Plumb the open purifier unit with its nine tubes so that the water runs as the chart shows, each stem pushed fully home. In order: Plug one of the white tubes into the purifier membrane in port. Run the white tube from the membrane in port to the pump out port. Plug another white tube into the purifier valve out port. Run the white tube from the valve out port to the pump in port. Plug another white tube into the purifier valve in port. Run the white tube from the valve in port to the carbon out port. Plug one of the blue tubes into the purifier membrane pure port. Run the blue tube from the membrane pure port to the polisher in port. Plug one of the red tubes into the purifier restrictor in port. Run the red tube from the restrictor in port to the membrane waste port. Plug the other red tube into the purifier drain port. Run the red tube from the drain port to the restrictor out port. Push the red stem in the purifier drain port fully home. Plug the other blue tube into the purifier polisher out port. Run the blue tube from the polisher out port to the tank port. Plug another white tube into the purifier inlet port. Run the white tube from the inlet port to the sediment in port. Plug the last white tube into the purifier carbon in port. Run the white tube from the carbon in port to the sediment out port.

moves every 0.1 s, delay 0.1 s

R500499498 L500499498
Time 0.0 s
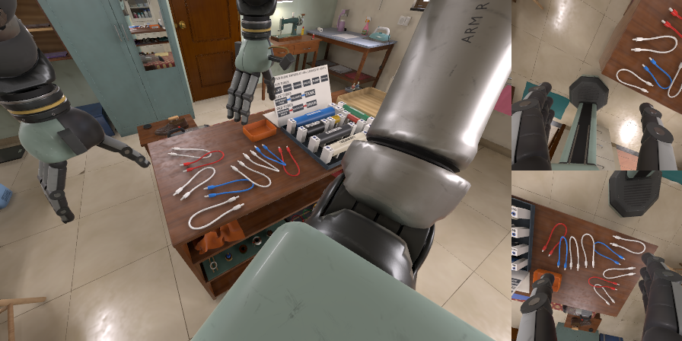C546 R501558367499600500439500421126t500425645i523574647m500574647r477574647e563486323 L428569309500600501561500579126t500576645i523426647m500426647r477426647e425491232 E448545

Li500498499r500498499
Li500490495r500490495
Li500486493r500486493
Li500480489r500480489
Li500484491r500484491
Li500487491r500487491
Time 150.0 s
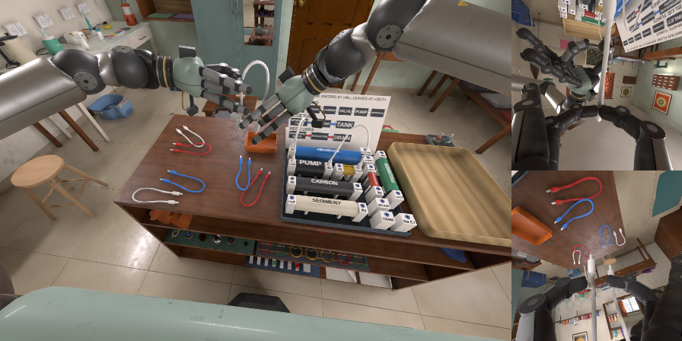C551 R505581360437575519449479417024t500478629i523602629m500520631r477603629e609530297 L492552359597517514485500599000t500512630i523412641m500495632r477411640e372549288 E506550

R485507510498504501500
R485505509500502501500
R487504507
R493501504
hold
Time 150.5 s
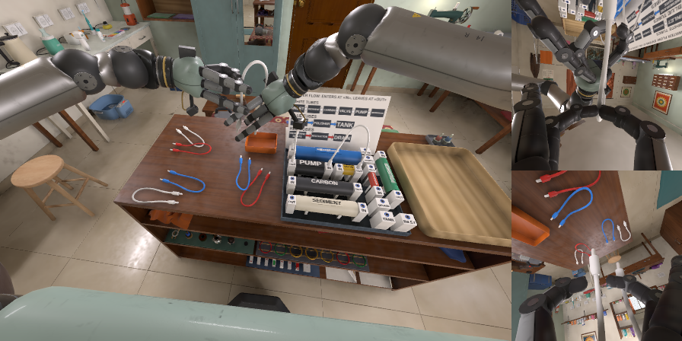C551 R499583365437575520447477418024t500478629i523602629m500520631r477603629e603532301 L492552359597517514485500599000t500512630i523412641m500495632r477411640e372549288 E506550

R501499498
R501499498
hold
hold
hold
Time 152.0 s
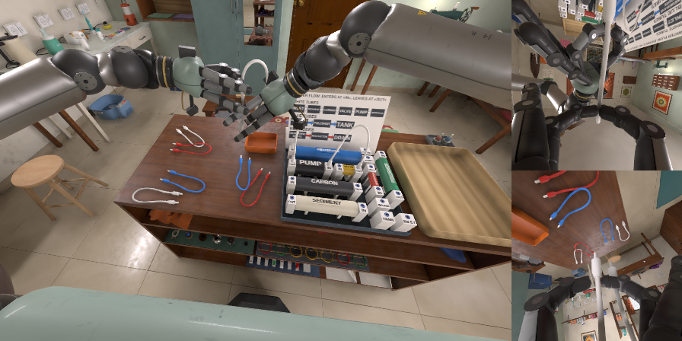C551 R499581363437575520447477418010t500484630i523602629m500511631r477603629e604531301 L492552359597517514485500599000t500512630i523412641m500495632r477411640e372549288 E506550

Rt500504499m500494499
Rt500504499m500494499
Rt500505499m500494499
Rm500495500
Rt500505500m500494500
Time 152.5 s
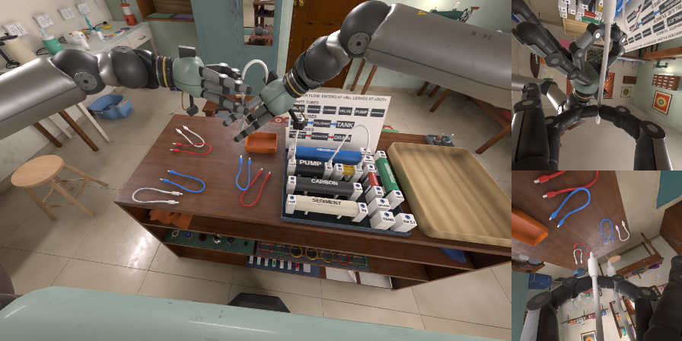C551 R499581363437575520447477418001t500487630i523602629m500506632r477603629e604531301 L492552359597517514485500599000t500512630i523412641m500495632r477411640e372549288 E506550

Rt500502498m500496497r500499501
Rt500506496i500495504m500491494r500497503
Rt500506496i500494505m500492495r500494505
Ri500494505r500494505
Ri500494505m500492496r500494505
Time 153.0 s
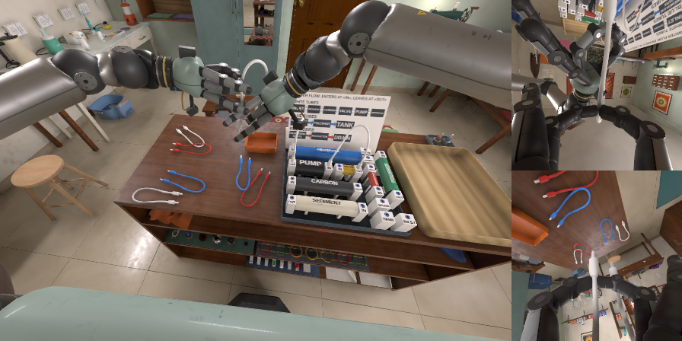C551 R499581363437575520447477418000t500488630i523597633m500505631r477598633e604531301 L492552359597517514485500599000t500512630i523412641m500495632r477411640e372549288 E506550

R502499499500500499500t500506497i500494505m500491495r500494505 L500499498t500491494m500514491
R506499502503500494500i500493505r500493505 L494498497t500498496i500496497m500504495r500496497
R509500504506500490500i500493504r500493505 L487496497t500510498i500492494m500487498r500494495
R510500504507500489500i500494504r500493504e490482500 L480495496t500518499i500486489m500477499r500488490
R510500504507500489500t500505497i500494503m500493496r500493504 L476495495t500519500m500476500r500489491
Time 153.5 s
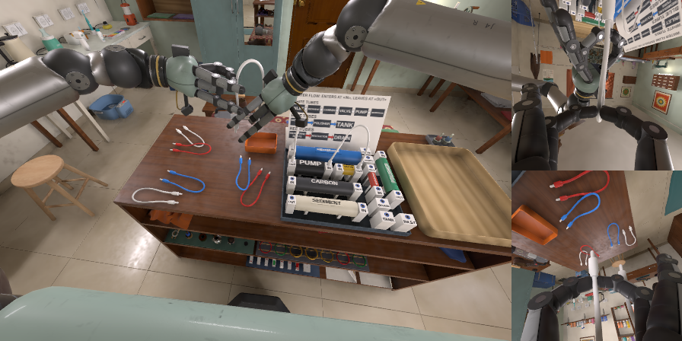C551 R503582365448581526445492417000t500488630i523588640m500505631r477588640e601526300 L485551358597517515485500599022t500522629i523404635m500482630r477403634e369550284 E506550

R511500504507500488500r500496502 L474494494t500513501m500484501
R510500504507500489500i500498501m500491495r500496502 L472494495m500493500
Rt500506497i500497502r500496502 L469491496
Ri500496502r500495503 L468489496t500501500
Rr500495502 L468488497
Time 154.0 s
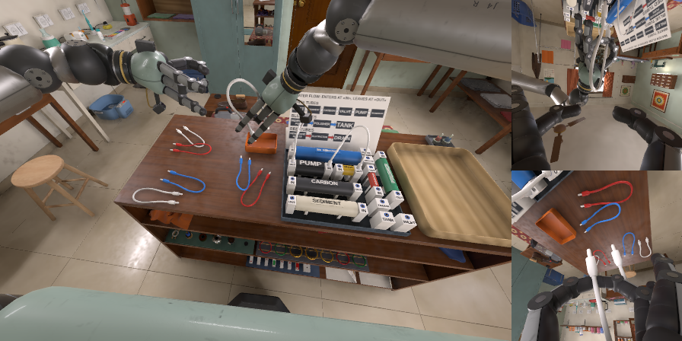C551 R506583367458584533445504417000t500488630i523583643m500505631r477582643e598521300 L470548356597517515485500599042t500531629i523398629m500471631r477398630e364549274 E506550

Rr500496502 L466486498
Ri500497501 L464484498
L466484498
L481490498
Rr500499500 L496497498
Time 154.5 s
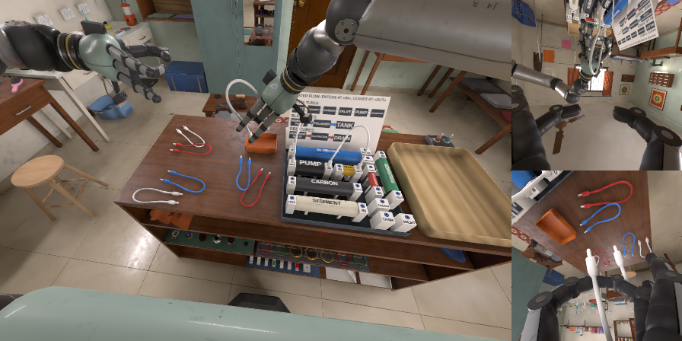C551 R506583367458585533445504417000t500488630i523578645m500505631r477578645e598521301 L453541356597517515485500599042t500531629i523398629m500471631r477398629e361549267 E506550

hold
hold
hold
hold
hold
R501499498 L502498498
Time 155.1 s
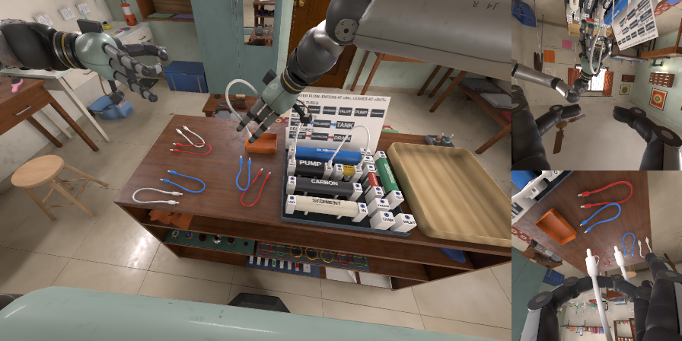C551 R506583367458585533445504417000t500488630i523578645m500505631r477577645e598521300 L453541355597517514485500599042t500531629i523398629m500471631r477398629e361549267 E506550

L502498498
hold
L501499498
hold
R512498498
R530497498501500502500
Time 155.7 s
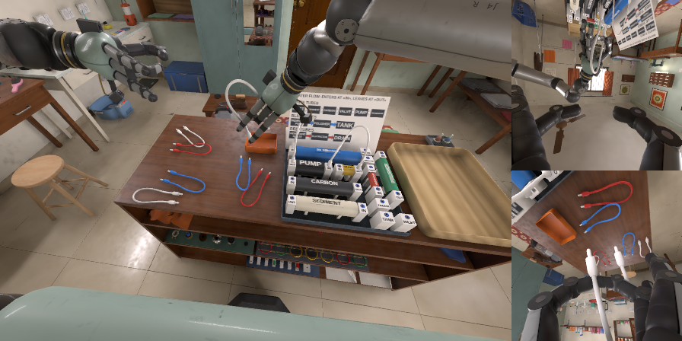C551 R507583367458585532445504417000t500488630i523578645m500505631r477577645e599521300 L453541355597517514485500599042t500531629i523398629m500471631r477398629e361549267 E506550

R543496499501500503500
R547496499500499504500
R545495499500499504500e530506479
R543496499501500503500
R543496499501500503500
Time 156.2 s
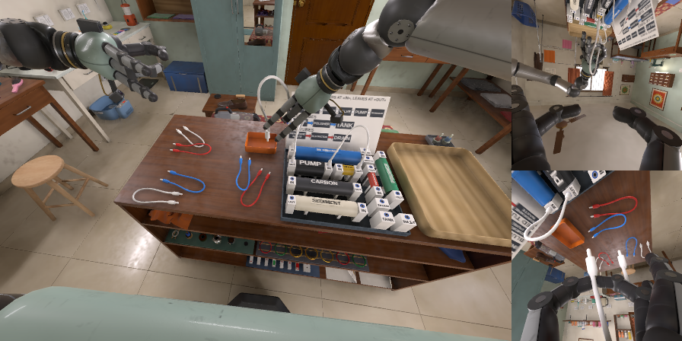C551 R529581367453581533445502416000t500488630i523578645m500505631r477577645e617525288 L453541355597517514485500599042t500531629i523398629m500471631r477398629e361549267 E506550

R544496498500499503500
R545496499500499503500
R545496499500500503500
R544496499500500503500
R543496499501499503500e514504482
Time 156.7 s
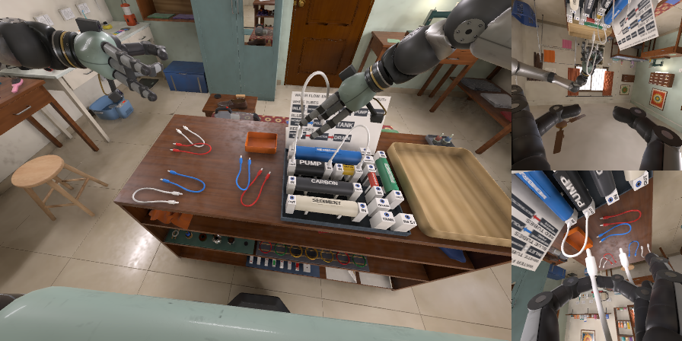C551 R555579367447578534446500416000t500488630i523578645m500505631r477577645e629530277 L453540355597517514485500599042t500531629i523398629m500471631r477398629e361549267 E506550

R544496499501499503500e513503482
R544496499500500503500e510503485
R544496499500500503500e508503488
R544496500501500503500e507503489
R544496500501500503500
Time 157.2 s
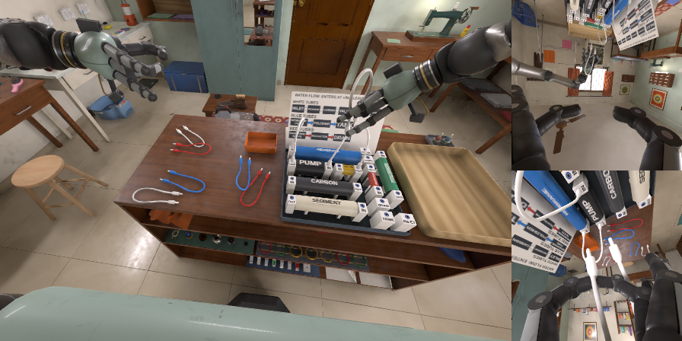C551 R579577367442574534447498415000t500488630i523578645m500505631r477577645e636532267 L453541355597517514485500599042t500531629i523398629m500471631r477398629e361549267 E506550

R543497499500500503500
R540498499500500503500
R535502500500499502500
R524509500500499502500
R512518501
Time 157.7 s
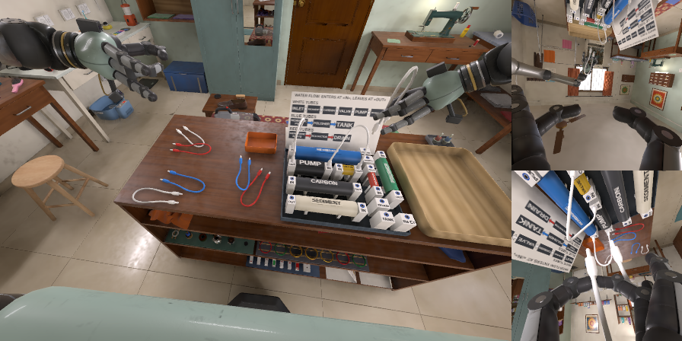C551 R599578367438571534448495415000t500488630i523578645m500505631r477577645e636533266 L453541355597517514485500599042t500531629i523398629m500471631r477398629e361549268 E506550

R501526501
R494531502
R490533502
R489534502500501501500
R489535501
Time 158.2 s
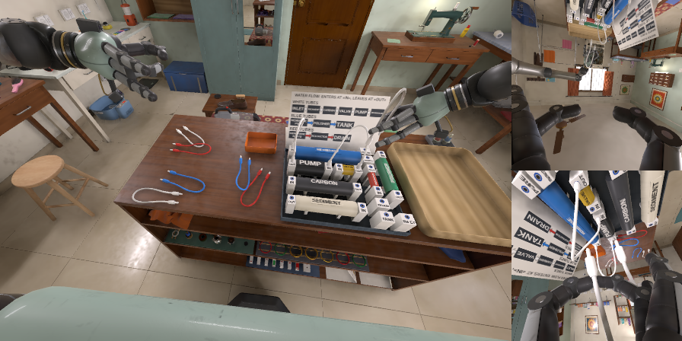C551 R597593369438571534448495415000t500488630i523578645m500505631r477577645e638540267 L453541355597517514485500599042t500531629i523398629m500471631r477398629e361549268 E506550

R490534501m500490494e498511505
R490534502t500508496m500488493
R489534502t500507496m500490494
R489534502500500501500m500488493
R490533502t500506497m500491495
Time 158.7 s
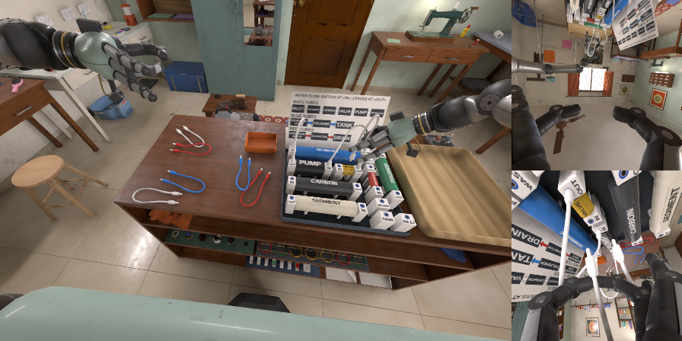C551 R590615371437570534447494415000t500488629i523578645m500505631r477577645e637548270 L453541355597517514485500599042t500531629i523398629m500471631r477398629e361549268 E506550

R493524501
R497510499
Rt500507496m500489494
Rt500508496m500488493
R500499499t500509495m500486491
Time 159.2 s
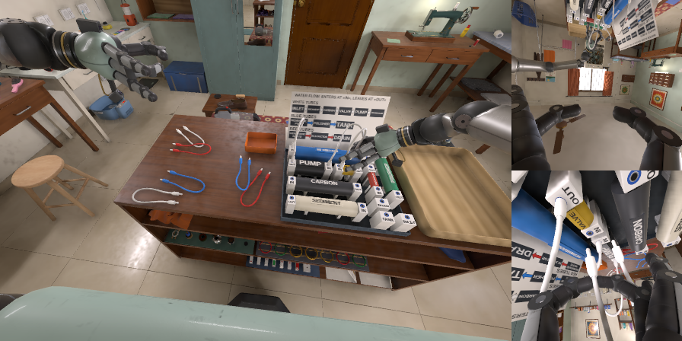C551 R589621371437570534447494415000t500488629i523578645m500505631r477577645e636550271 L453541355597517514485500599042t500531629i523398629m500471631r477398629e361549268 E506550

Rt500510494m500484490
hold
Rt500507496i500499500m500488493
R499500499t500506497m500491495
R496505500500499501500m500489494
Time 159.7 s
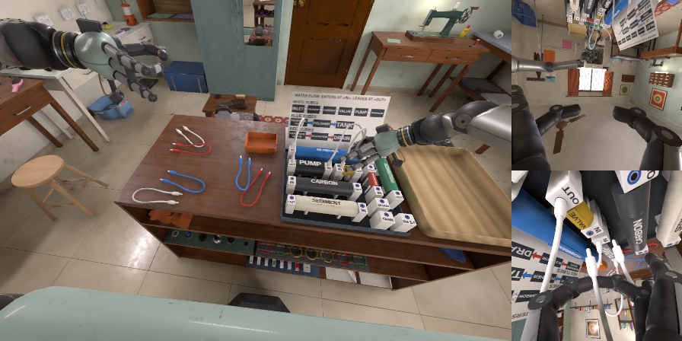C551 R589621371437570534447494415000t500488629i523577645m500505631r477577645e636551271 L453541355597517514485500599042t500531629i523398629m500471631r477398629e361549267 E506550

R493512502500499502500t500508496i500501500m500488493
R492516503t500509495m500486492
R492515503500500502500m500485491
R493513502t500510494m500484490
R495510501500500501500t500508496i500499500m500487493
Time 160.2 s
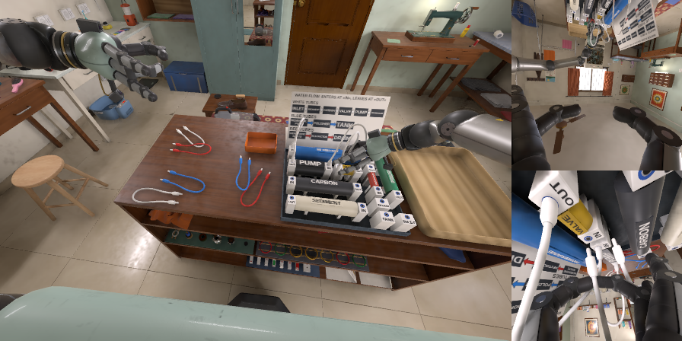C551 R585629373435568533448493415000t500488629i523578645m500505631r477577645e634555274 L453541355597517514485500599042t500531629i523398629m500471631r477398629e361549267 E506550

R497506500t500506497m500491495
hold
hold
hold
Ri500501500
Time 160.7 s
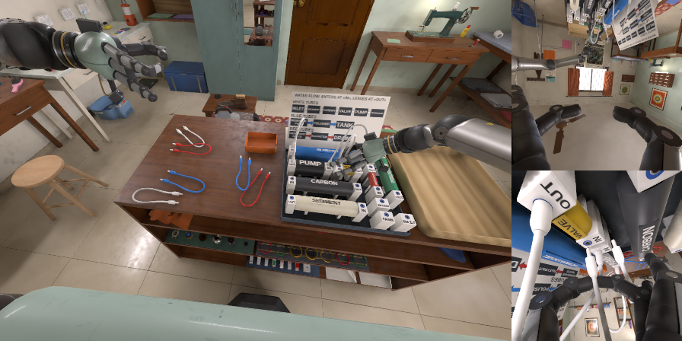C551 R584631373435568533448492415000t500488629i523577645m500505631r477577645e634556275 L453541355597517514485500599042t500531629i523398629m500471631r477398629e361549267 E506550

hold
R500498500
hold
hold
hold
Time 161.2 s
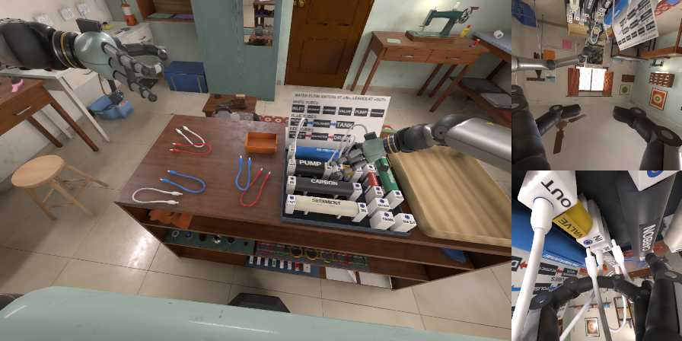C551 R584631374435568533448492415000t500488629i523578645m500505631r477577645e634556275 L453541355597517514485500599042t500531629i523398629m500471631r477398629e361549267 E506550

hold
R501502499500500501500
R501505499
R499506499
R498505499
R498504500
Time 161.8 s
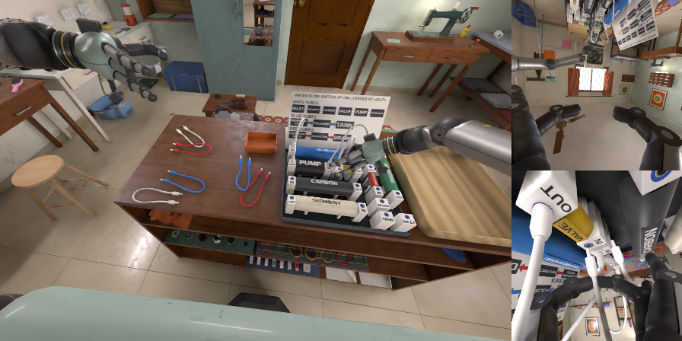C551 R584633374434568533448492415000t500488629i523578645m500505631r477577645e633557276 L453541355597517514485500599042t500531629i523398629m500471631r477398629e361549267 E506550

R497503500499500501500
R498502500498500502500
R500503500497500501500
R503504500492502498500
R505505500488503495500
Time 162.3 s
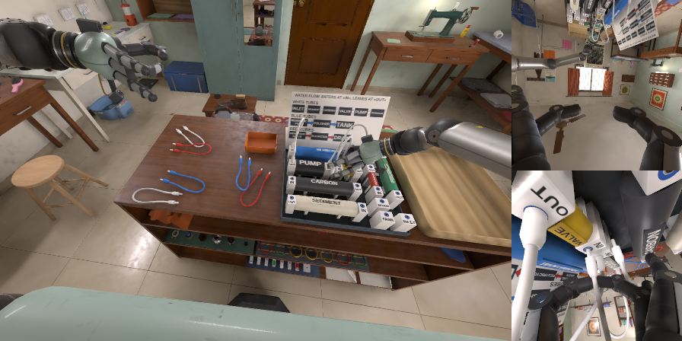C551 R583635375435570530447486416000t500488629i523578645m500505631r477577645e631557279 L453541355597517514485500599042t500531629i523398629m500471631r477398629e361549268 E506550

R503505500492502495500m500489494
R501506499t500507496m500488493
R502508497t500508496m500486493
R502509496499500500500t500509496m500485492
R502508497t500510495m500484491
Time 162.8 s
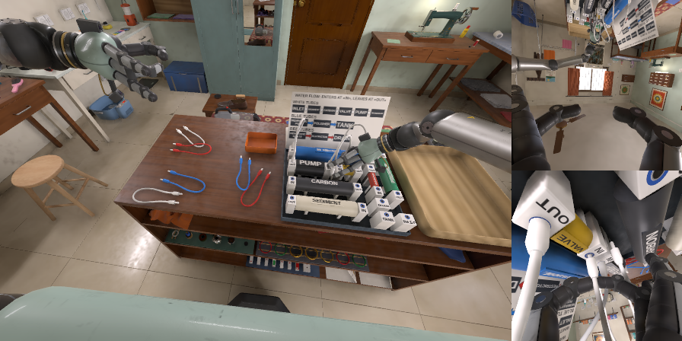C551 R584637375438574526445483418000t500489628i523578645m500505630r477577645e629556282 L453541355597517514485500599042t500531629i523398629m500471631r477398629e361549268 E506550

R502509497m500483490
R502509496
hold
hold
Rm500484492
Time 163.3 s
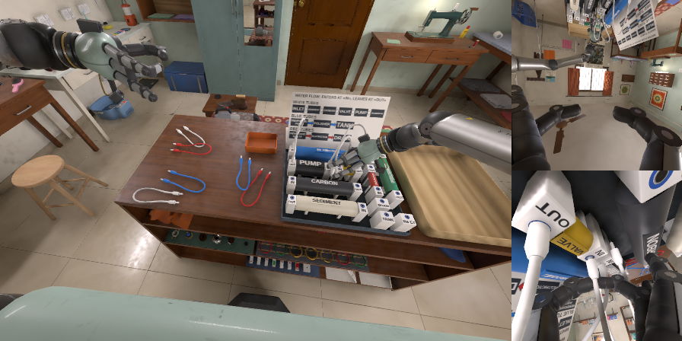C551 R584637375438574526445483418000t500489628i523578645m500505629r477577645e629556283 L453541356597517514485500599042t500531629i523398629m500471631r477398629e361549268 E506550

Rt500506497i500506497m500490494r500507497
Rt500499500i500516491m500502499r500514493
Rt500494501i500518489m500510501r500518489
R502508496t500493502m500511502
Rt500492502i500511492m500511502r500513490
Rt500494502i500508494m500505501r500509493
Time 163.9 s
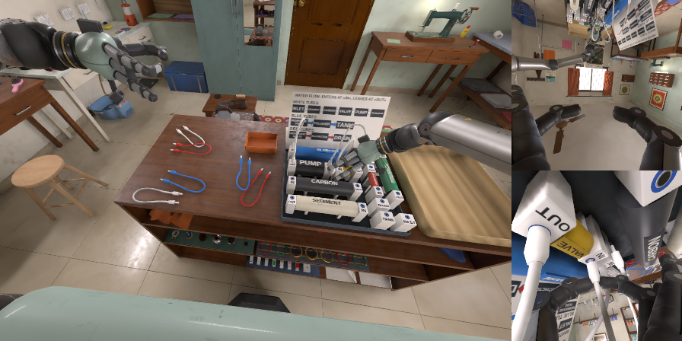C551 R584639374439575525445483418014t500483629i523596634m500515630r477596634e629557282 L453541355597517514485501599042t500531629i523398629m500471631r477398629e361549267 E506550

Ri500506495m500501500
R500500498500499501500
R502499498502495499500
R503498498503490496500
R503496498504487495500
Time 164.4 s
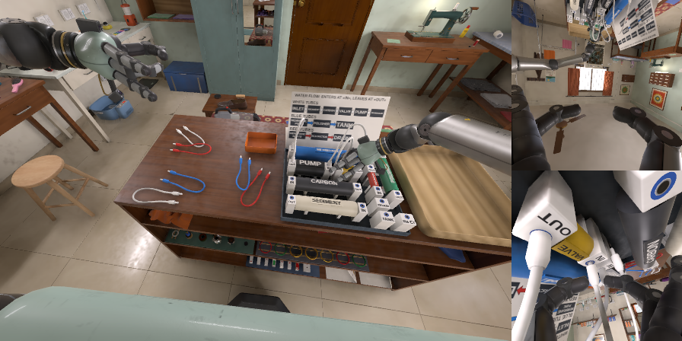C551 R585639374439576523449485415019t500480630i523602629m500517631r477602629e628555284 L453541355597517514485500599042t500531629i523398629m500471631r477398629e361549268 E506550

R503494498504487495500t500501500
R502495498502492497500t500501499
R500497499t500502499
hold
hold
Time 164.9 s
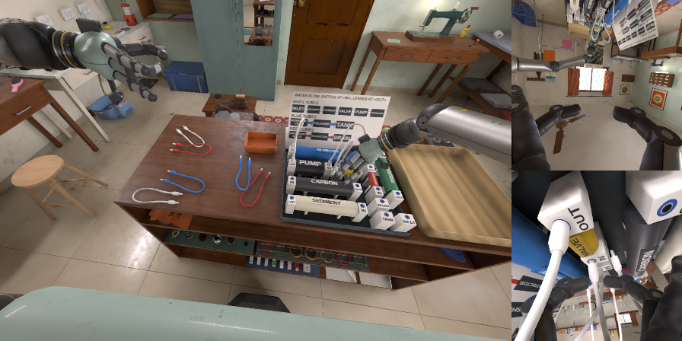C551 R586638373440578518461492408017t500481629i523602629m500517631r477602629e626552286 L453541355597517514485500599042t500531629i523398629m500471631r477398629e361549267 E506550

R499495499t500502500m500498500
R498491499t500505500m500495500
hold
Rt500504500m500495500
Rt500504500m500495500
